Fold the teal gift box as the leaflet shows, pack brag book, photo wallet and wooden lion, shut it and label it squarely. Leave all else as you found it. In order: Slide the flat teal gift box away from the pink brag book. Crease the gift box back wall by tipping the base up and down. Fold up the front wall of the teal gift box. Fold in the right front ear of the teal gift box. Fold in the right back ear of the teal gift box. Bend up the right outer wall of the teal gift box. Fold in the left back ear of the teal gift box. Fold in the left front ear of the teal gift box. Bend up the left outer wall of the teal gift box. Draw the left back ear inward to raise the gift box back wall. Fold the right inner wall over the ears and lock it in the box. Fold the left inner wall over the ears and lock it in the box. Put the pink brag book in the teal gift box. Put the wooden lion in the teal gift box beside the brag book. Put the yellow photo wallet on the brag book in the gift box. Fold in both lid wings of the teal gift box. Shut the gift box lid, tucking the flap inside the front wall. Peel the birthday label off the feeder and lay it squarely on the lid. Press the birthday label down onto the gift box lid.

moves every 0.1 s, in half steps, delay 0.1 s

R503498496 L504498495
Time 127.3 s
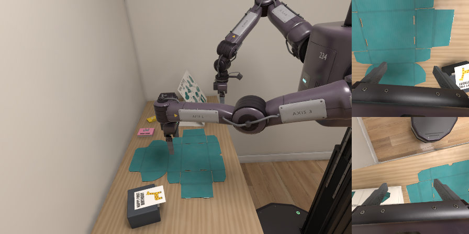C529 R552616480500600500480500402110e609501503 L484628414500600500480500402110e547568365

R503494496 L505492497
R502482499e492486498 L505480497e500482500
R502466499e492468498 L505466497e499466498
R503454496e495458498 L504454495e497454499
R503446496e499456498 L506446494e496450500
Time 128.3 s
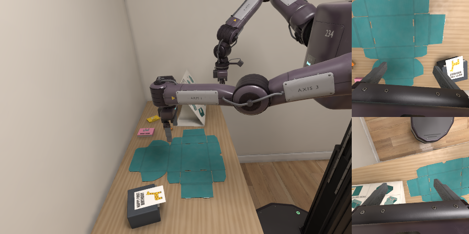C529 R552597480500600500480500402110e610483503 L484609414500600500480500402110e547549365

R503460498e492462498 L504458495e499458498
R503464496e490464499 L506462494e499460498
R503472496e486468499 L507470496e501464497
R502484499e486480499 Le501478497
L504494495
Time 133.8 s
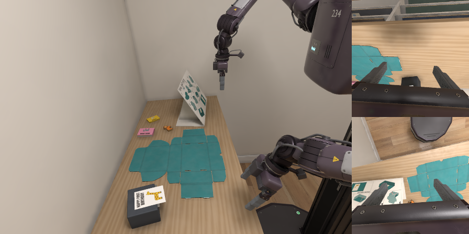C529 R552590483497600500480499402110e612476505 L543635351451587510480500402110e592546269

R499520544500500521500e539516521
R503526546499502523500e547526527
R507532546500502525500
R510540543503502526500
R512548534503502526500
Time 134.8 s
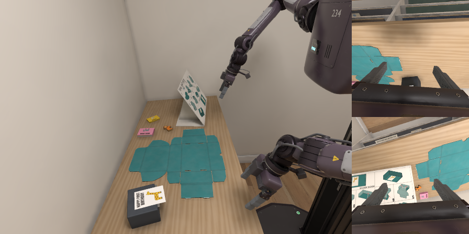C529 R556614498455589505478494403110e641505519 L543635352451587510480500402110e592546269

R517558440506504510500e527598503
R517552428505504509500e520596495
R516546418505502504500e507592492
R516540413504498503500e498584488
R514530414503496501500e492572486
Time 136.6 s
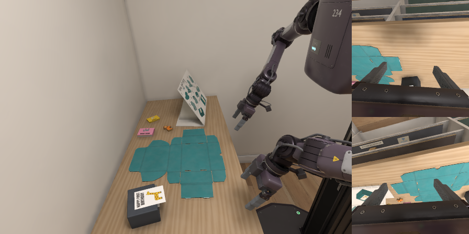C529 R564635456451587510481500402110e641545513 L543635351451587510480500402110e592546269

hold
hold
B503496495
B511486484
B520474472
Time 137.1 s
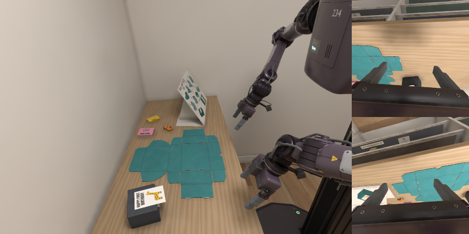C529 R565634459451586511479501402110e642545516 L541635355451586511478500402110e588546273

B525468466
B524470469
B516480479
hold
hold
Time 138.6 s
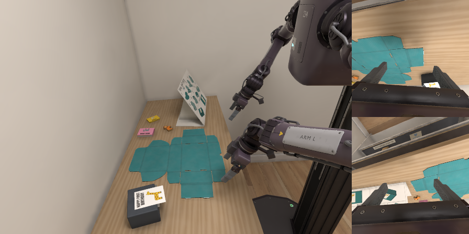C529 R565635480452587515470500405110e647545529 L532635378452587515469500405110e572546291

E558501
E587502
E602502
E596502
E571501
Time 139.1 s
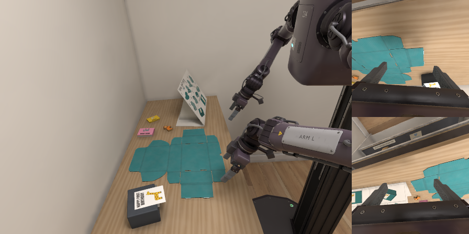C529 R565635481452587515470500405110e647545529 L532635379452587515469500405110e572546291

hold
hold
hold
hold
hold
hold
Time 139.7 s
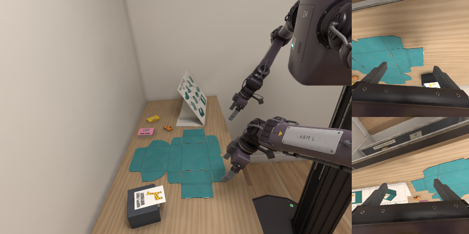C529 R565635481452587515470500405110e647545529 L532635379452587515469500405110e572546291

hold
R458508500500496500460 L474508505492508500460
R414518501500492498460 L444518509484514499460
R398522502500492498460 L432522510482516497460
R398522502500492498500 L432522508482516497460
R402520499500490498460 L436522507482516499460
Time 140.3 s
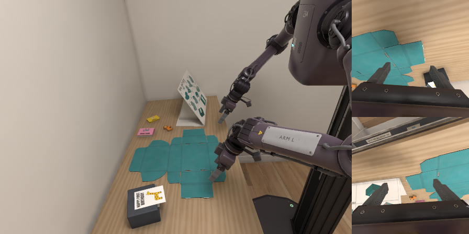C529 R544640481453587512476500403093e637558523 L518640381455589509458488410078e568554298

R406518499500490498460e430544468 L440520507482516499460
R406518499500492498460e426536466 L440520507480516499460
R404520499500492498460e424532462 L438520509480518499460
R402520499498490498460e422524460 L437522511482518499460
R402520501500490498465e418516458 L436522509482516499500
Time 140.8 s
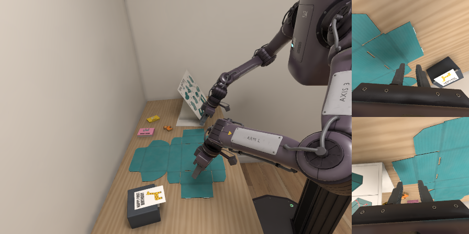C529 R516646481454588507485500401021e617568513 L500646383457590500444473421011e560563311

R404518501500492500500e415508455 L438520507482516499500
R404518501500492500500e411502451 L438518509482516499500
R404520501500490498500e405492443 L438520509482516499500
R410518501500492498500 L442518509482516499500
R446508501500496500500 L466510504
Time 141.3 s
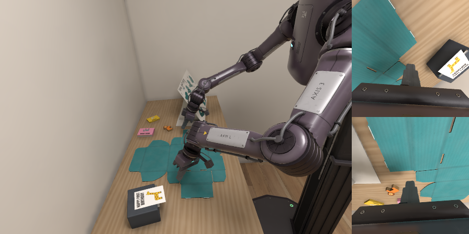C529 R489652481455589503493500400000e593567499 L482652386457590491432462437000e550565325

L492500500
R508498504
hold
hold
hold
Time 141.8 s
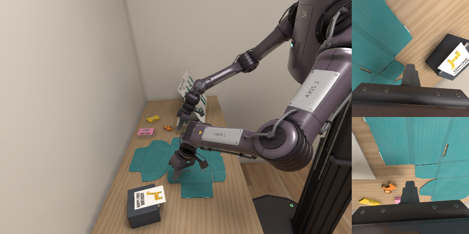C529 R487652481455589503494500400000e591567498 L481652386457590491432461438000e550565326

R498500502 L498502502
L498502502
hold
hold
hold
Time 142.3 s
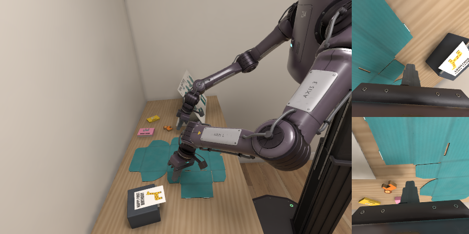C529 R487652482455589503494500400000e591567498 L480653386457590491432461438000e549565327

hold
R502538500 L504536500
R504570500 L504568502
R508560500 L506556502
R512528499 L510526499
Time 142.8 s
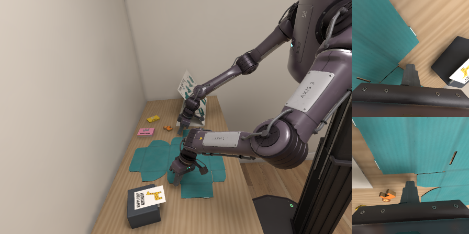C529 R487663482455589503494500400000e588568492 L481663387457590490432461438000e550567330

R530508490 L528508490
R545502482 L547504481
R557502475 L557504475498502500500e512494467
R559502473 L557504473e510492469
R555502473 L555504473
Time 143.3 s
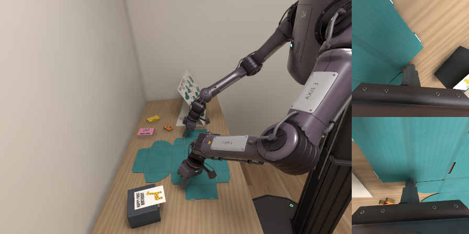C529 R497664477454589503493500400000e598572497 L491664383456589491432460438000e553566323

R553502473 L553504475
R553502473e527504517 L555504475
R553502475 L555504475
R553504473 L555504475
R553504473 L555504475
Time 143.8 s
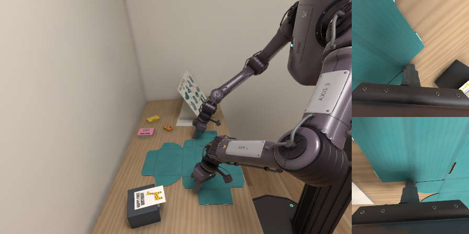C529 R511664470454589504493501400000e608574502 L504664376456589491432460438000e557563314

R553504473 L555504475
R553504475 L555504475
R553504475 L555504475
R553504473 L555504475
R555504473 L555504475
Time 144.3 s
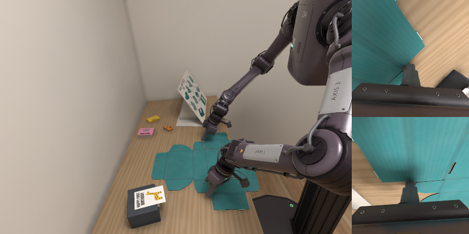C529 R524664464454589504493500400000e617574505 L517664370456589491432460438000e561560307

R555504473e519498509 L555504475
R555504473 L555504475
R549504475 L551504477e503486488
R531504484 L535504484
R514504493
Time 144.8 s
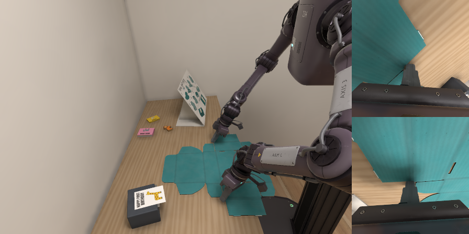C529 R535664458454589504493500400000e622573508 L529664365456589491432460438000e563555302

hold
hold
R514478497500496500500 L483474511500500498540
R526456491500494504500 L461444524500500498540
R541460478499490510500 L442442547500500500540
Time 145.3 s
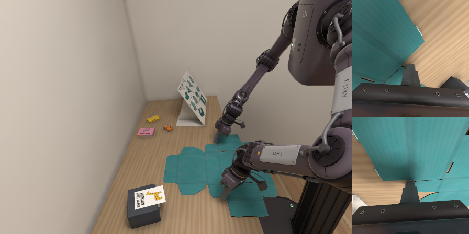C529 R538659456453588502496500400000e625572510 L524658367457590491432461438000e563555302

R560484465497486512500 L441462563500500500540
R568496458497484514500 L447476565502506498540
R570498456497484516500e517492509 L459486554504514496540
R570498454499486516500e514498503 L474492537508522492540
R570498454499486516500e516504497 L483496525511528489540
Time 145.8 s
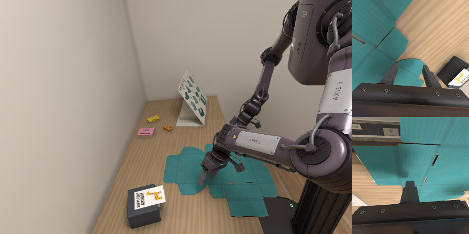C529 R556657445442581493510498401000e631569514 L512652382460592498424466444072e560561310

R570498454497486514500 L487500519511530487538
R568496454497486514500 L489500521511532487500
R568498456499486516500 L489500523513532487500
R570500456499484516500 L489502523511530487500
R570498456499484514500 L489502523511530487500e479494513
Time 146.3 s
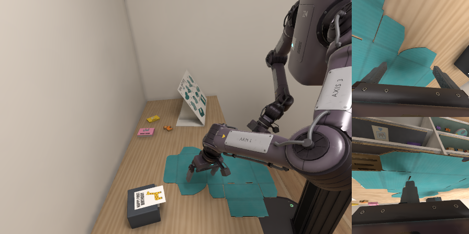C529 R575657432433572482525499403000e637572511 L508653388474595518408481467110e556559310

R570498456497486514500 L489502525511532487500e477494517
R568504454497486514500 L489504521511532487500e479498521
R566514456499488512500 L493504518511530487500e479500523
R558530459498492508500 L493504516511530487500
R544548464 L493508516511530489500
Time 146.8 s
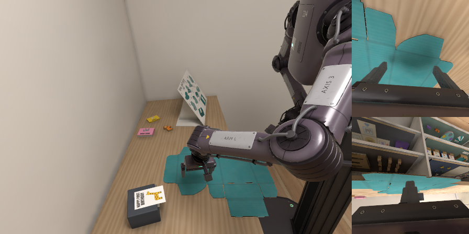C529 R593660420428564473536500407000e643577503 L505654393494594533400495495110e550558315

R515562477e494528456 L493528516508522492500
R485564489 L493548516504514494500
R468540498 L495544512
R466512502 L498532504
R468498504 L504524500
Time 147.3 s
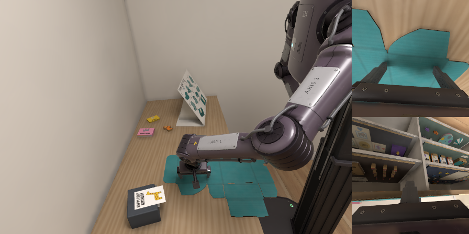C529 R589672417428564472536500407000e641582495 L503663397503593537400500507110e547562325

R470490504 L506524498
R480460503 L506526498500500500500
R488428503e496480540
R482412501e492478540
R470412498
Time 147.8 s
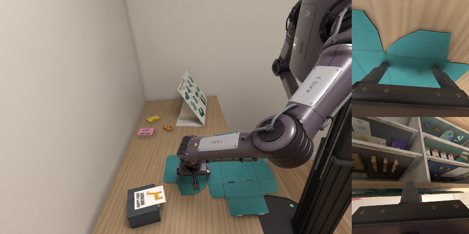C529 R585659417429564472536500407000e639578502 L503663397503592539400500507110e547562326

R454418497
R438424495
R420434496
R408444497e461492514
R394456498e451494511
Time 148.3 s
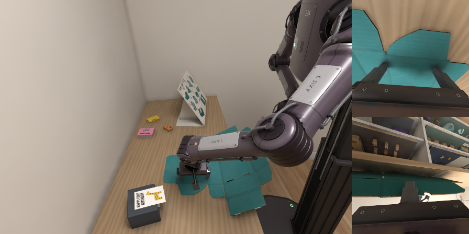C529 R573639418429565473536500407000e635574508 L502663397502592538400500507108e546562326

R386470498
R402478501
R408486507
R408490509
R408490507e456494498
